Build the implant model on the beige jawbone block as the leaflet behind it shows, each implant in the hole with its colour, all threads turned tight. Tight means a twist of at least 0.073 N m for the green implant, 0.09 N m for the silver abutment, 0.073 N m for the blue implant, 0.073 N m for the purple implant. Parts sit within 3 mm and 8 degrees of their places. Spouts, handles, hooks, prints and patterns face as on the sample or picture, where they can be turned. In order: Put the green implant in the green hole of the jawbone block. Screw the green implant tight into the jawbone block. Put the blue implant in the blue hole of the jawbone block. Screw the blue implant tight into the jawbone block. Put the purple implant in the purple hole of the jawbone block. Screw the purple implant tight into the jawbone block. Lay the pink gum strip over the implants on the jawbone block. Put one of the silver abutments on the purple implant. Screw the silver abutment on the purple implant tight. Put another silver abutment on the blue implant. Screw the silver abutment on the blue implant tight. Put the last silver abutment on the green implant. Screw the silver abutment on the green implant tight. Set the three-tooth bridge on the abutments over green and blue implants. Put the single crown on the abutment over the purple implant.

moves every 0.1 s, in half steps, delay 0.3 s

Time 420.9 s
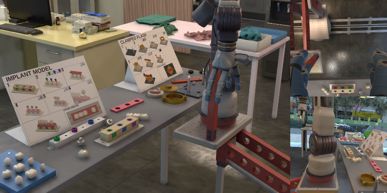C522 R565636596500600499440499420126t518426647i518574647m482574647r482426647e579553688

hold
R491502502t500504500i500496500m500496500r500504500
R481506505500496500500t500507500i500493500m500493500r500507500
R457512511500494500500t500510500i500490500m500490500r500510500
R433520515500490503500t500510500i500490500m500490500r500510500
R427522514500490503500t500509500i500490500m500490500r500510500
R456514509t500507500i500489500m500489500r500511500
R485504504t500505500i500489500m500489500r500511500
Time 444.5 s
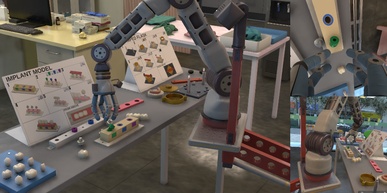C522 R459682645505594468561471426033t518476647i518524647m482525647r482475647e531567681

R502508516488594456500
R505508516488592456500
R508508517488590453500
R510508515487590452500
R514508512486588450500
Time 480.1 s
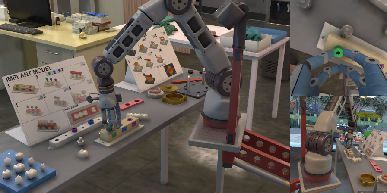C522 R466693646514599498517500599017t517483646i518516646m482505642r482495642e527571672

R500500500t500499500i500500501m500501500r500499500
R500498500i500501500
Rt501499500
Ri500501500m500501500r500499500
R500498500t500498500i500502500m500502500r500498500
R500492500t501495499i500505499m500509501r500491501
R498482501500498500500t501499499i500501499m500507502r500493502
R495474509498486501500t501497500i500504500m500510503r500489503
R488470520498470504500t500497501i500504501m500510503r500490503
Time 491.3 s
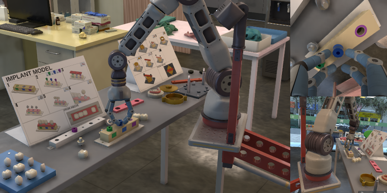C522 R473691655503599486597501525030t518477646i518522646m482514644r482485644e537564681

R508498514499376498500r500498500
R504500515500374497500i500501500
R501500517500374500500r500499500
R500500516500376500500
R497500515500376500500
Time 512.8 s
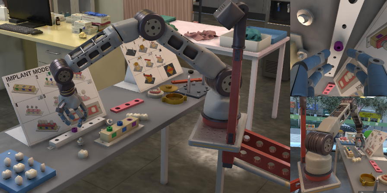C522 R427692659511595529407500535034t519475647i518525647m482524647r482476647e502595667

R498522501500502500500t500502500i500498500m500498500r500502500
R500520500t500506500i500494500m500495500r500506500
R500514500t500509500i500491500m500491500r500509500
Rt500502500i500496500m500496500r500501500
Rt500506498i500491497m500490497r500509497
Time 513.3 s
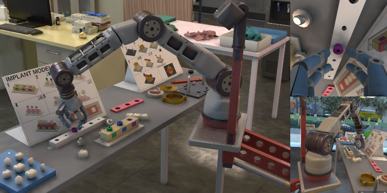C522 R426696659511595529407500536033t519476647i518525647m482524647r482476647e501596666

R500500500t500513494i500482492m500482492r500518492
Rt500520491i500472487m500473487r500528487
Ri500473487
R500498500t500519492i500472487m500485493
Rt500520492r500515493
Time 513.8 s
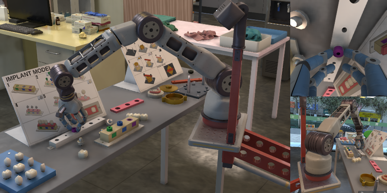C522 R426698659511595529407500536019t518482646i518517646m482512644r482488644e501597666

R500496500
R500492500
R500488500
R500478500
R500470500
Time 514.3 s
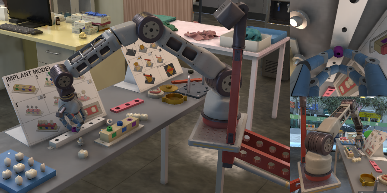C522 R426698659511595529407500536017t519483646i518517645m482505642r482495642e501597666

R500464500
R503464500499498498500
R507462502499492498500
R516466508496482498500
R537478514490462497500
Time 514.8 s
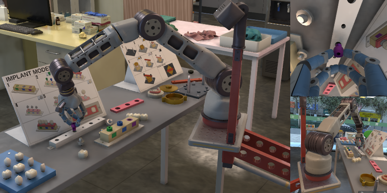C522 R426691659511595529407500536017t519484646i518517646m482505642r482495642e502594667

R557486524488440497500
R575494530485418497500
R585498532486404498500
R590500530488400502500
R592500526492398503500
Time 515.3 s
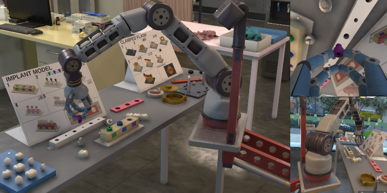C522 R433684661505597526401502510017t519484646i518517646m482505642r482495642e512583671

R594500525497398505500
R596498524501398507500
R594500522503402510500
R589502519506410511500
R572508514507430509500
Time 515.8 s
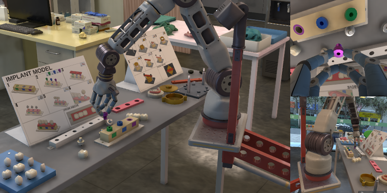C522 R456684668485598513430498429017t519484646i518517646m482505642r482495642e537564680

R550512509506452508500
R527514504504474505500
R510510503
hold
hold
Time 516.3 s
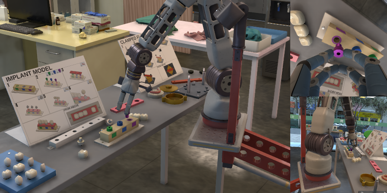C522 R476685672470595502493499400017t519484646i518517646m482505642r482495642e557556687

R499500498500500500500
R502502499501500502500
R503502500502500503500
R503504500501500504500
R503506500501500504500
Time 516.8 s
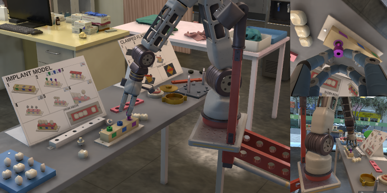C522 R477687672469595501497500400017t519484646i518517646m482505642r482495642e557556687

R503510500
R502512499
R500512500
R500508500500502500500
R498506501500512500500
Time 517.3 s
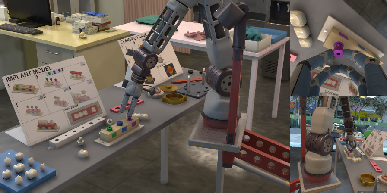C522 R478688672466594502497501400017t519484646i518517646m482505642r482495642e557556687

R500502503500524500500
R499500506500544500500
R501500507501562502500
R501502507501572502500
R502502509500586500500
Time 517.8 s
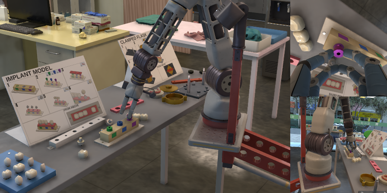C522 R478690673467594506485501401017t519484646i518517646m482505642r482495642e555557686

R505500509500604500500
R506500508501614502500
R508500507501616502500
R509500505500616500500
R510500503500618500500
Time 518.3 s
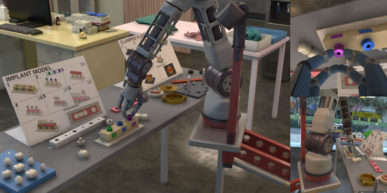C522 R479690675481594527420501440017t519484646i518517646m482505642r482495642e550559681

R510500500500618500500
R509500498500616500500t500520491i500473488m500485492r500515492
R509500495500616500500
R508500494500616500500
R507500492500618500500
